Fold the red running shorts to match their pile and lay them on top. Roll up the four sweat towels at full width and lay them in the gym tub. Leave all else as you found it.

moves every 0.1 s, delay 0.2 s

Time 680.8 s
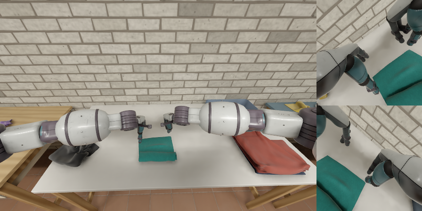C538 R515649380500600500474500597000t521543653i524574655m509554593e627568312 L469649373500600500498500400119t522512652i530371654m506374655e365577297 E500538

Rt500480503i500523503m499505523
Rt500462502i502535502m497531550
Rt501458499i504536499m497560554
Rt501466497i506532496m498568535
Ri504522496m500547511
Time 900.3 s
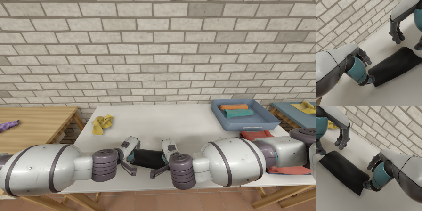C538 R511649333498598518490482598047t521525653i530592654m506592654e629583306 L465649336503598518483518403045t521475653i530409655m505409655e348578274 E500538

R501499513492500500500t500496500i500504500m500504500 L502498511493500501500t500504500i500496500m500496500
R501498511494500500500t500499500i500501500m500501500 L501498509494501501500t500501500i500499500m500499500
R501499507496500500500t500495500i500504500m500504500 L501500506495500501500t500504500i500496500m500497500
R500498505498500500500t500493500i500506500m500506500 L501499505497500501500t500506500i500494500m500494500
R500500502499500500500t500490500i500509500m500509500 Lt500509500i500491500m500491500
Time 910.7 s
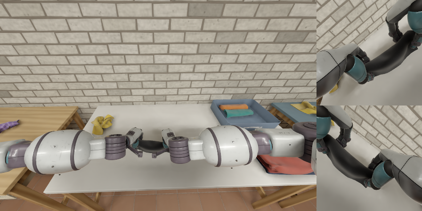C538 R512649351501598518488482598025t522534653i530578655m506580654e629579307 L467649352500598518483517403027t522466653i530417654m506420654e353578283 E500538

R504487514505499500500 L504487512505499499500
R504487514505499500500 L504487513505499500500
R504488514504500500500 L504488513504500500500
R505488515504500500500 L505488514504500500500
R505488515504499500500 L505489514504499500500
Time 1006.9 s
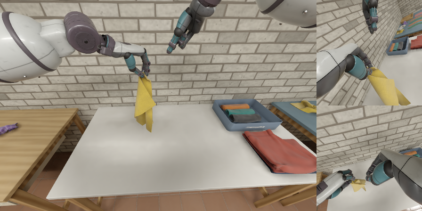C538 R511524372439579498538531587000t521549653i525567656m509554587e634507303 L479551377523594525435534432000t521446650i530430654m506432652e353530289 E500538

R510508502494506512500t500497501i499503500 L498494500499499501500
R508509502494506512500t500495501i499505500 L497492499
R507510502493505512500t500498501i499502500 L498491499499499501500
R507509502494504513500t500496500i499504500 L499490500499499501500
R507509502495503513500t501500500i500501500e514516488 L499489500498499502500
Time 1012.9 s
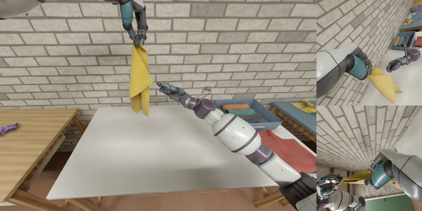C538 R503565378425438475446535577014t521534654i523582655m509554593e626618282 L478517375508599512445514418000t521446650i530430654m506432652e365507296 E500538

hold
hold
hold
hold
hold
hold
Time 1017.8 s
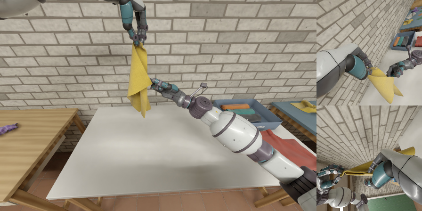C538 R493555368425438475446535577014t521534654i523582655m509554593e627613285 L478517375508599512445514418000t521446650i530430654m506432652e365507296 E500538

hold
hold
hold
hold
hold
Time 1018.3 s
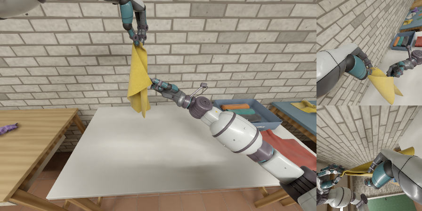C538 R493555368425438475446535577014t521534654i523582655m509554593e627613285 L478517375508599512445514418000t521446650i530430654m506432652e365507296 E500538

hold
hold
hold
hold
hold
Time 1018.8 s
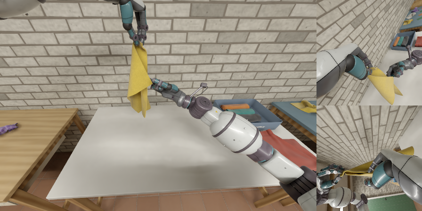C538 R493555368425438475446535577014t521534654i523582655m509554593e627613285 L478517375508599512445514418000t521446650i530430654m506432652e365507296 E500538

hold
hold
hold
hold
R501501498t500501500i500499500
R502503497
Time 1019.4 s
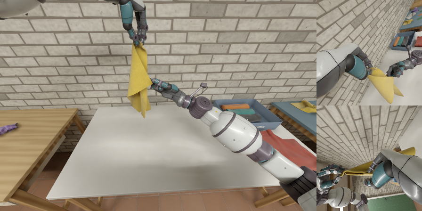C538 R493555368425438475446535577014t521534654i523582655m509554593e627613285 L478517375508599512445514418000t521446650i530430654m506432652e365507296 E500538

R502504496
R501503496t500501500
R499502496
R499503496
R498503497
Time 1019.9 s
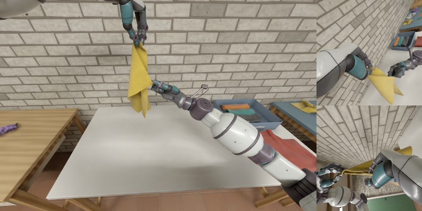C538 R493557366425438475446535577012t522535654i523581655m509554593e628614283 L478517375508599512445514418000t521446650i530430654m506432652e365507296 E500538

R498502497
R497501496
R496502497
R495501498
R495500498
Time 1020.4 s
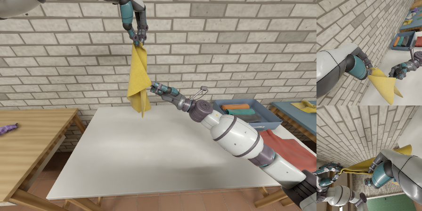C538 R492558364425438475446535577012t522536654i523581655m509554593e628615282 L478517375508599512445514418000t521446650i530430654m506432652e365507296 E500538

R496500499
R497500499
hold
hold
hold
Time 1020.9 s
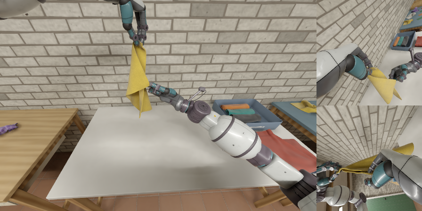C538 R490558363425438475446535577012t522536654i523581655m509554593e627616283 L478517375508599512445514418000t521446650i530430654m506432652e365507296 E500538

hold
hold
hold
hold
hold
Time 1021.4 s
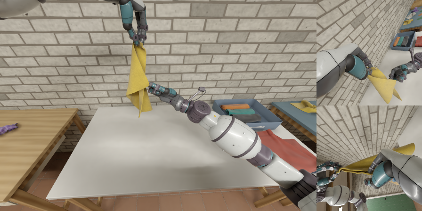C538 R490558363425438475446535577012t522536654i523581655m509554593e627616283 L478517375508599512445514418000t521446650i530430654m506432652e365507296 E500538

hold
hold
hold
hold
hold
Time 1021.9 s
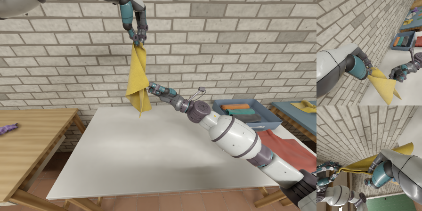C538 R490558363425438475446535577012t522536654i523581655m509554593e627616283 L478517375508599512445514418000t521446650i530430654m506432652e365507296 E500538

hold
hold
hold
hold
hold
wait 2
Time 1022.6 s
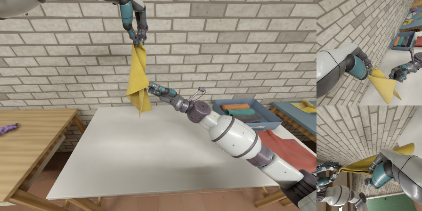C538 R490558363425438475446535577012t522536654i523581655m509554593e627616283 L478517375508599512445514418000t521446650i530430654m506432652e365507296 E500538

hold
R502500501
R503500502t500499500
R505501503i500501500
R506501504
R506501505t500498500i500502500e503497500
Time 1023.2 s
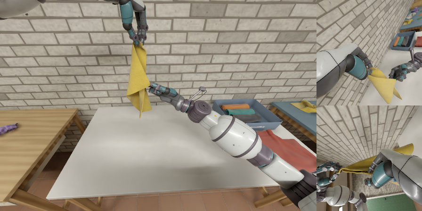C538 R491558364425438475446535577012t522535654i523581655m509554593e627616283 L478517375508599512445514418000t521446650i530430654m506432652e365507296 E500538

R506501506t500499500i500500499
R505501507t500498500i500502500
R504501507t500499500i500501500
R503501507t500498500i500502500
R503502508t500499500
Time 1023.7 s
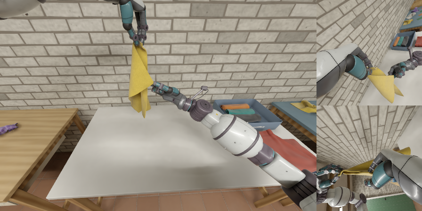C538 R494559367425438475446535577015t521533654i523583655m509554593e628615283 L478517375508599512445514418000t521446650i530430654m506432652e365507296 E500538

R503502508t500499500
R503501507t500499500i499501500
R503502507
R503502508t500499500i499502500
R503502508i500501500
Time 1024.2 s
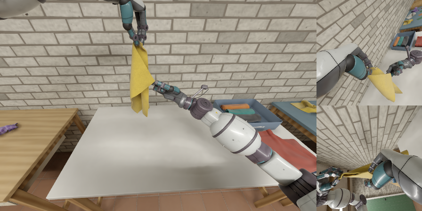C538 R495559371425438475446535577017t521532654i523584655m509554593e627615283 L478517375508599512445514418000t521446650i530430654m506432652e365507296 E500538

R502502507i500501500
R502502506
R502501504
R501501502
hold
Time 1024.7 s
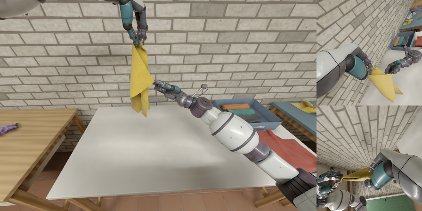C538 R497561375425438475446535577018t521531653i523585655m509554593e625616284 L478517375508599512445514418000t521446650i530430654m506432652e365507296 E500538

hold
hold
hold
hold
hold
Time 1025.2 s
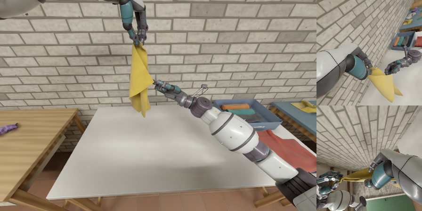C538 R497561375425438475446535577018t521531653i523585655m509554593e625616285 L478517375508599512445514418000t521446650i530430654m506432652e365507296 E500538

hold
hold
hold
hold
hold
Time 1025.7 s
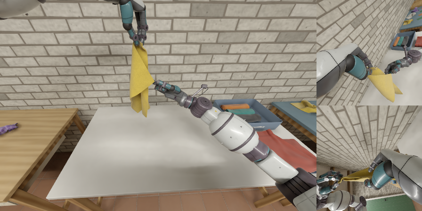C538 R497561375425438475446535577018t521531653i523585655m509554593e625616285 L478517375508599512445514418000t521446650i530430654m506432652e365507296 E500538

hold
R499499499
R497498498
R495497498
R494496497
R494496497
R494496497
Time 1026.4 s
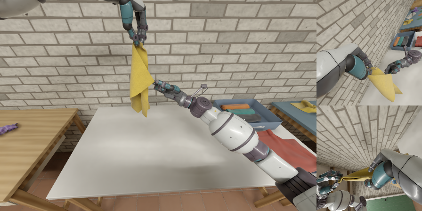C538 R496560375425438475446535577018t521531653i523585655m509554593e625616285 L478517375508599512445514418000t521446650i530430654m506432652e365507296 E500538

R494496497
R494496497i500499500
R494498498
R496499498
R498499499
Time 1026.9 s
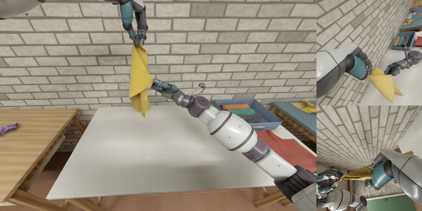C538 R492558373425438475446535577018t521531653i523585655m509554593e624615287 L478517375508599512445514418000t521446650i530430654m506432652e365507296 E500538

hold
hold
hold
hold
hold
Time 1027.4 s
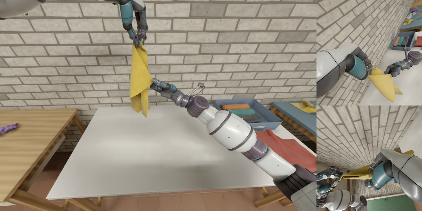C538 R491558372425438475446535577018t521531653i523584655m509554593e624615287 L478517375508599512445514418000t521446650i530430654m506432652e365507296 E500538

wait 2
Rt500503500i500498500
Rt500506500i500496500
Ri500496500
Rt500502500i500498500
hold
Rt500501500i500499500
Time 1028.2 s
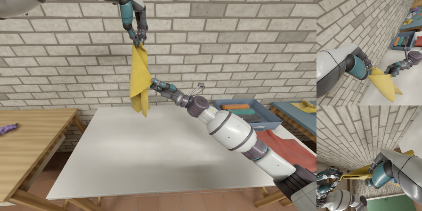C538 R491558372425438475446535577011t521536653i523581655m509554593e624615287 L478517375508599512445514418000t521446650i530430654m506432652e365507296 E500538

Rt501505499i501496499m500500498
Rt500502500i500498500m499500500
Rt500504500i500496500m500500501
Rt500503500m500500501
Rt500503500i501496500
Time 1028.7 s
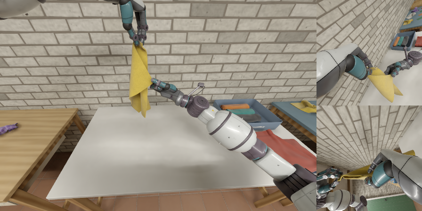C538 R491558372425438475446535577007t522539653i524578654m508554592e624615287 L478517375508599512445514418000t521446650i530430654m506432652e365507296 E500538

Rt500502499m500500499
Rt499500500i500501500
Ri500501500
Rt500503499i500497499m500500499
Rt500501500i500499500m500500501
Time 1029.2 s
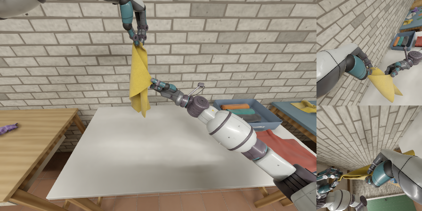C538 R491558372425438475446535577003t521542653i524576655m509554592e624615287 L478517375508599512445514418000t521446650i530430654m506432652e365507296 E500538

Rt500503500i500497500m500500501
Rt500502501i500498501
Rt500500501i500499500
Rt500503499i500497499m500500499
Rt501507498i501494498m500499496
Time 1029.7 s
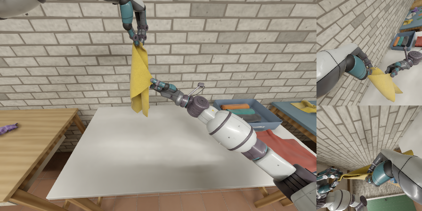C538 R491558372425438475446535577000t521545653i524572655m509554593e624615287 L478517375508599512445514418000t521446650i530430654m506432652e365507296 E500538

hold
Rm500500496
Rt500504499m500500496
Rm500500496
Rm500500496
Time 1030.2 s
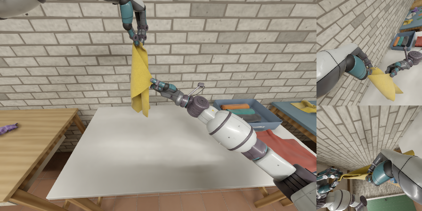C538 R491558372425438475446535577000t522547653i525570654m509554588e624615287 L478517375508599512445514418000t521446650i530430654m506432652e365507296 E500538

Rm500500496
Rm500500496
Rm500501497
hold
hold
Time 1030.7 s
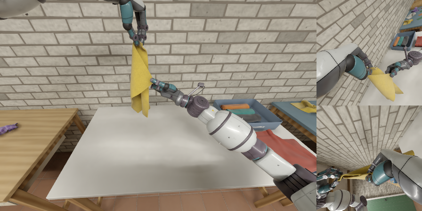C538 R491558372425438475446535577000t522547653i525570654m509554582e624615287 L478517375508599512445514418000t521446650i530430654m506432652e365507296 E500538

hold
hold
hold
hold
R502493499499500495500 L499502500500499500500
R504487498498501490500 L499505500500498499500
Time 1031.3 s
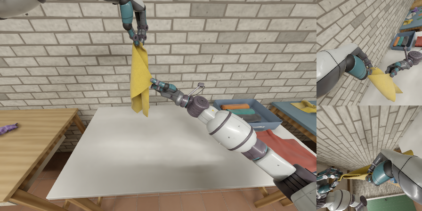C538 R491558372425438475446535577000t522547653i525570654m509555581e624615287 L478517375508599512445514418000t521446650i530430654m506432652e365507296 E500538

R507483497497501487500 L499505499500498499500
R507486496497501486500 L499506499501498500500
R507485498497502486500 L498505500501498500500
R506486498497502487500e525432505 L498505500500498500500
R505487498497502487500e520438503 L498506500500498499500
